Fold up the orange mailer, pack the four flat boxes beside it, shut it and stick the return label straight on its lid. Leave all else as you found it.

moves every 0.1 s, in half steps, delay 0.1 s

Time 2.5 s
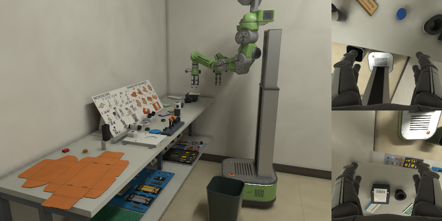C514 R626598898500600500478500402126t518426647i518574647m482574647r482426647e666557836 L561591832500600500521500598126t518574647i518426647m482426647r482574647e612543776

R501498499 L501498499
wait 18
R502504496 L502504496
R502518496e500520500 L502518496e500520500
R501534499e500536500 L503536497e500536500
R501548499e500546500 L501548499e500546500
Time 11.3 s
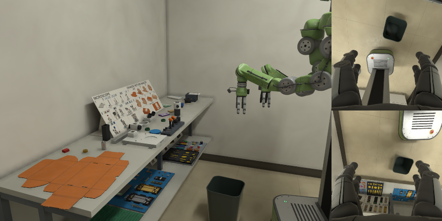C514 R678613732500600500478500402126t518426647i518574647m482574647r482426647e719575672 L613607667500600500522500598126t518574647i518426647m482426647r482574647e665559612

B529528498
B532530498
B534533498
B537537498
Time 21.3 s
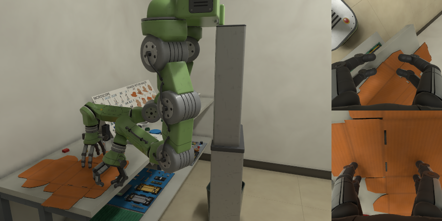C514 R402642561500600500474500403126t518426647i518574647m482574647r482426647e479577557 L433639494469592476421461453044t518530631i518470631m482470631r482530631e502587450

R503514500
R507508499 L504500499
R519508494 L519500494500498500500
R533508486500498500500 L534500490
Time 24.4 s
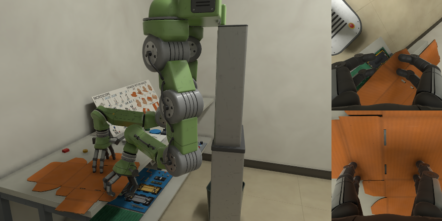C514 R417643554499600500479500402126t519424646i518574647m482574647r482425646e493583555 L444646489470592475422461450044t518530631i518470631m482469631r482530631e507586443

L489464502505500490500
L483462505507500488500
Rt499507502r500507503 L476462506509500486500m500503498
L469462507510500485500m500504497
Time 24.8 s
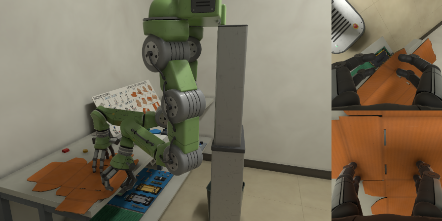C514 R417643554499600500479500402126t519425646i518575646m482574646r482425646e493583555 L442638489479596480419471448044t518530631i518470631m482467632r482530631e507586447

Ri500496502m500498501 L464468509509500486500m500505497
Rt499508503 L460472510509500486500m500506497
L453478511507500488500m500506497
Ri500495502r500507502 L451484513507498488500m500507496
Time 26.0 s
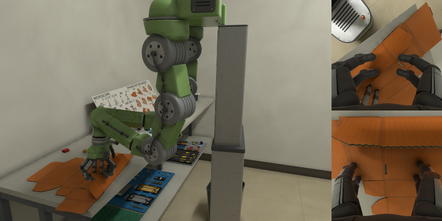C514 R417644554499600500478500402126t519425646i518575646m482575646r482426646e493583554 L421636502492599488417486447044t518530631i518470631m482474628r482530631e486586466

L484522512m500498503
Rr500507503
Ri500493503 Lm500496505
Rt499511504m500497501 Lm500495506
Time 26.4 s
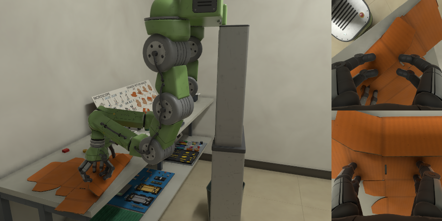C514 R417643554498600500478500402126t518425646i518575646m482574647r482426647e493583555 L419638503491599489416486447044t518530629i518470631m482474627r482530631e485586466

Ri500493503 Lt500499502
Lm500494507
Rt499512504 L493514507t500499502m500493507
Ri500492503r500508503 L501506504t500500502m500492507
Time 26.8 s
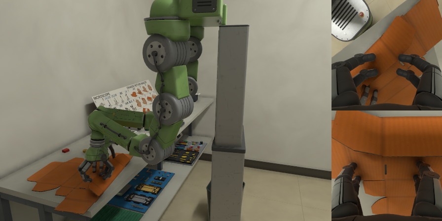C514 R417643554499600500478500402126t518425646i518575646m482574647r482426647e493583555 L419638503491599489416486447044t518530630i518470631m482474628r482530631e485587466

L528482498t500500502m500491507
Rm500496501 L551468490497500497500m500489506
Rt500512504 L563470485t500500499m500494502
R508536500499498499500t500512504 L561476486m500502497
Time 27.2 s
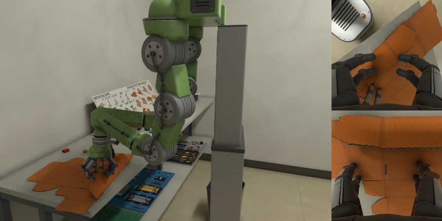C514 R417643554499600500478500402126t518425646i518575646m482575646r482426647e494583555 L428632502491599489416486447043t519530632i518470631m482465635r482530631e492586462

L551468488m500505496
Rt499513504i500491503 L534462490501488499500
L507474496506464497500
Ri500491504 L484488501510440496500
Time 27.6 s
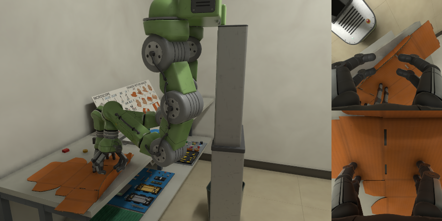C514 R417643554499600500478500402126t518425646i518575646m482574646r482426647e493583555 L436625500492599490423488438044t519530631i518470631m482469631r482530631e496585458

Rt499513505i500490504 L477496502513432493500
L479496501513430493500
Rt499514505 L479496498511430495500
Rr500508502 L482500492510430496500
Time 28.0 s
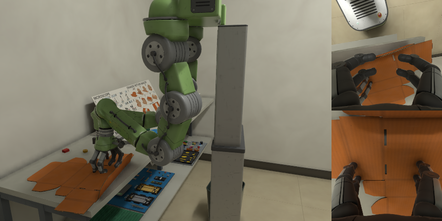C514 R417643554499600500478500402126t519425647i518575646m482574646r482426647e493583554 L433624500499600496457496410044t519530631i518470631m482470631r482530631e492586461

Rt499514504m500496502 L486506483507430499500
Ri500490504 L488510473501432501500
Ri500489504 L491512467499432499500
Rr500507503 L494514464499430499500
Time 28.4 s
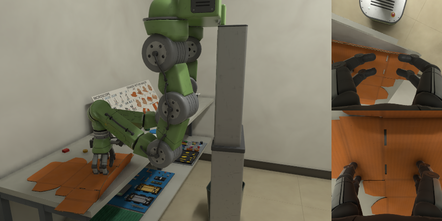C514 R417643554499600500478500402126t519425647i518575646m482574646r482427646e493583554 L431625496500600500507500400044t519530631i518470631m482470631r482530631e493587460

L496516463499430499500
L497514465500430500500
Rt499515504 L495514466500430500500
L491530470497440500500
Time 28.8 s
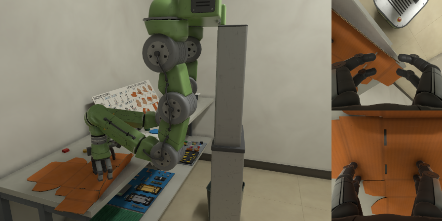C514 R417643554499600500478500402126t519425647i518575647m482574647r482426647e493583555 L430627488500600501556501417044t519530631i518470631m482470631r482530631e497589458

L482566487497466500500
Ri500488503r500507502 L472588502500492500500
L459578509500506500500
L449552512500518500500
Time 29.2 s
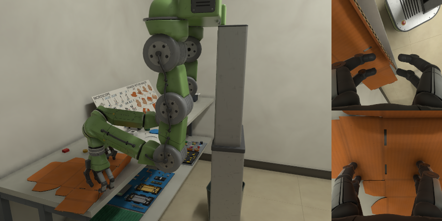C514 R417643554499600500478500402126t518425646i518575646m482574647r482426647e494583555 L427641485501600500572499430044t519530631i518470631m482470631r482530631e495590459

Ri500488504r500506503 L446522518500532500500
L451502527501548501500
Rm500495502 L465494536501560501500
Rt499516505 L477494540500566500500
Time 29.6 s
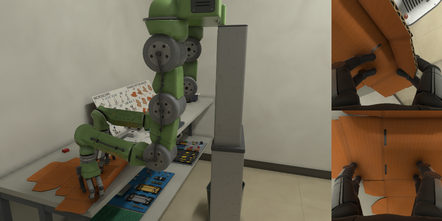C514 R417643554499600500478500402126t519425646i518574646m482574647r482426647e494583554 L417645489501600500551500414044t519531631i518470631m482470631r482530631e486590462

Ri500488505 L487494545500568500500
L494496547500570500500
Ri500487505r500506502 L503498550500568500500
L511500553501562499500
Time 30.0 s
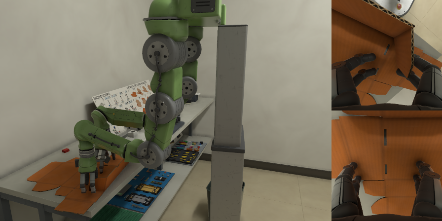C514 R416643554499600500478500402126t519425646i518574646m482574647r482426647e494583555 L415643499500600499502499400045t519531631i518470631m482470631r482530631e483589465

L521502557501548499500
L534506556501526499500
Rr500506502 L547510547500496500500t500498500
L544510533500480500500t500498499
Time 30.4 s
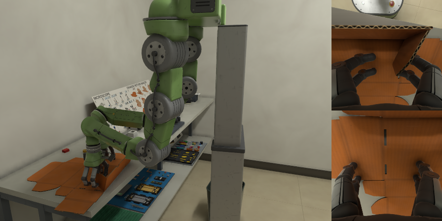C514 R416643554499600500478500402126t519425646i518574647m482574647r482426647e493583555 L421643510500600500474500403045t519531631i518470631m482470631r482530631e484589467

L525508515
L504504504501494499500
hold
hold
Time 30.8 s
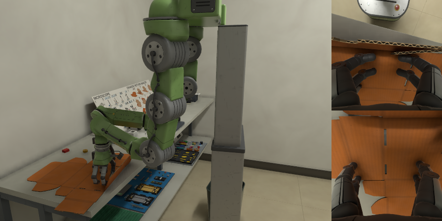C514 R416643554499600500478500402126t519425646i518574647m482574647r482426647e493583555 L426644513500600500483500401043t518529630i518470631m482470631r482530631e486589466

hold
hold
L496504501t500500501
L493504501
Rt499516505i500486504
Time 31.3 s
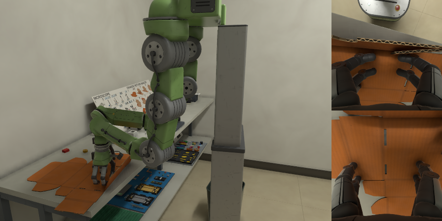C514 R416643554499600500478500402126t519425646i518574647m482574647r482426647e493583555 L426645513500600500483500401043t518529630i518470631m482470631r482530631e486589466

L496502501
hold
Lt500501500
Rm500496501 L480496491500510500500
L458490473500522500500
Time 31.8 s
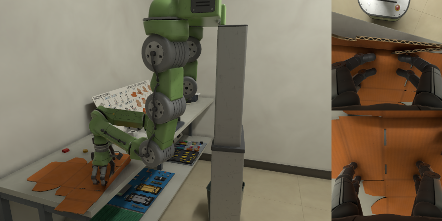C514 R416643554499600500478500402126t518425646i518574646m482574647r482426647e493583554 L426645513500600500482500402043t518529631i518470631m482470631r482530631e485589466

Ri500486505r500506502 L450490462500514500500
L460494455500492500500
Rm500496502 L473494454500472500500
L483490456499462499500
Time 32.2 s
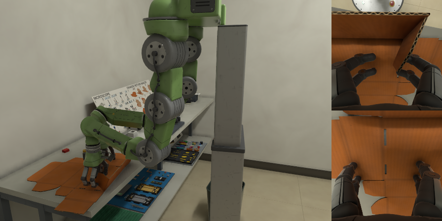C514 R416643554499600500478500402126t519425646i518574646m482574646r482426647e493583555 L417642504500600501480501402044t518530631i518470631m482470631r482530631e483589466

L480494464499452499500
L470502474499444499500
L463506478499446501500
L460506472499454501500
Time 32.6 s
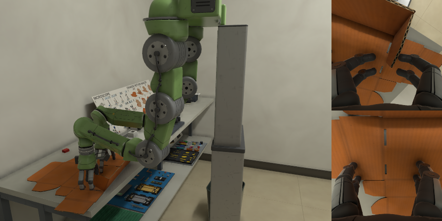C514 R416643554499600500478500402126t518425646i518574646m482574647r482426647e493583555 L413641497501600501516500401044t518530631i518470631m482470631r482530631e481589465

Rr500505502 L459504448500476500500
L460504422503504500500
L465502413513526502500
L472500414525540504500
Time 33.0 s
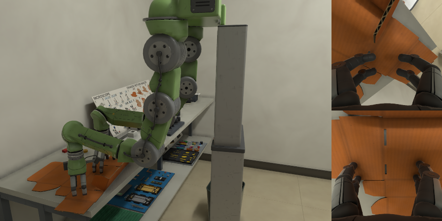C514 R416643554499600500478500402126t519425646i518574647m482574647r482426646e493583555 L404642482500600505523505403044t518530631i518470631m482470631r482530631e478588463

L477498414532548505500
Rt498517506 L480500417534550504500
L484518441528536504500
Ri500486505 L490542474520516501500
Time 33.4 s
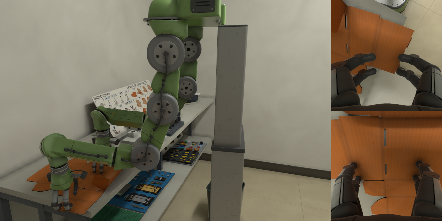C514 R416643554499600500478500402126t518425647i518574647m482574647r482426646e493583555 L400642466502596529492529405044t518530631i518470631m482470631r482530631e474587457

Rt499517505 L499546501
L501530516
Rr500506502 L503514527
Rt499516504m500497501 L506506536500500500500
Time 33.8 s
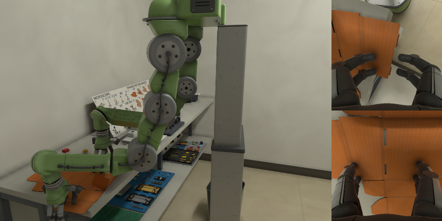C514 R416643554499600500478500402126t518425647i518574647m482574647r482426646e493583555 L400649467503595532490533406044t518530631i518470631m482470631r482530631e474588457

Ri500486504 L505496531
L501486516500498500500
L497474506499492501500
L493462501497482500500
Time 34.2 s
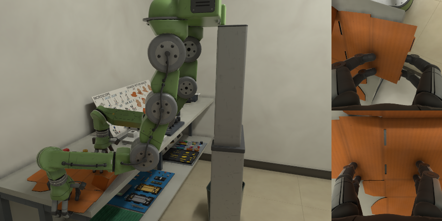C514 R416643554499600500478500402126t518425646i518574647m482574647r482426646e493583555 L402647472502595532491532406044t518530631i518470630m482470631r482530631e476588458

L494448508494476500500
L494436517492476500500
L499432528490476498500
L500432538490476498500
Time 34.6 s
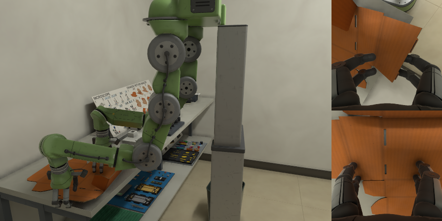C514 R416643554499600500478500402126t518425646i518574646m482574647r482426646e493583555 L401635474497596528507528404044t518530631i518470630m482470631r482530631e478588459

L503438547490476498500
L504444557487476498500
Rr500506503 L506456562486474497500t500499500
L508466567487474495500
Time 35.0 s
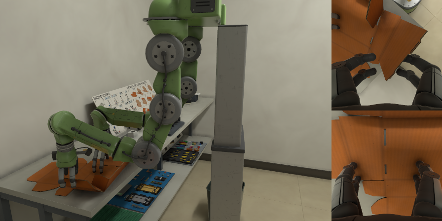C514 R416643554499600500478500402126t518425646i518574646m482574647r482426646e493583555 L402622484493598518524519405045t518531631i518470630m482470631r482530631e477587462

L508478564492476497500t500498500
L508488561496476498500
L507498557499476499500t500498499
Rr500506502 L507508554501476499500
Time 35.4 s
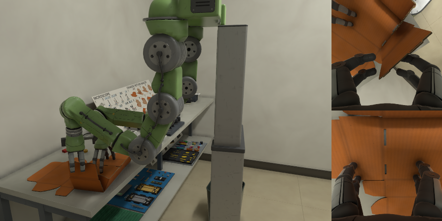C514 R416643554499600500478500402126t518425646i518574646m482574647r482426647e493583554 L405617498491599511544513411043t518530631i518470630m482470631r482530631e476586466

Rm500498502 L507516554501476499500
L508524553500476500500
L508530547500482500500m500503499
Rt499516505m500497501 L507534540t500499501m500505499
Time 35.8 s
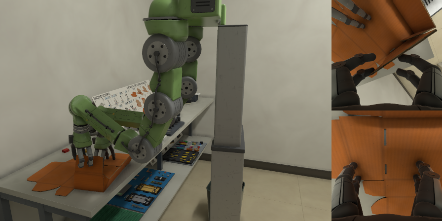C514 R416643554499600500478500402126t518425646i518574646m482574647r482426647e494583555 L407621508489599509558513419043t518529629i518470630m482467631r482530631e476587469

L503536530
L499538517m500505499
L498532507t500501503m500501500
L496522501501498501500t500502504
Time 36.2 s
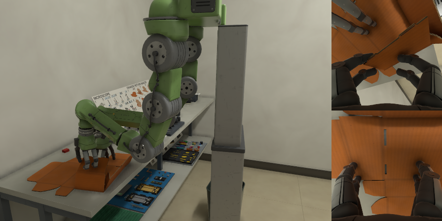C514 R416643554499600500478500402126t518425647i518574646m482574647r482426647e493583554 L408626513490599509558513419045t518528626i518466632m482472630r482530631e477587470

Ri500485505m500497501 Lt500504506i500502499m500499501
Rm500497500 Lt500503505i500503499m500500501r500499499
Rt499515505r500505501 L494514497t500501504i500506498m500504499r500495498
Lt500499503i500510497m500507498r500492497
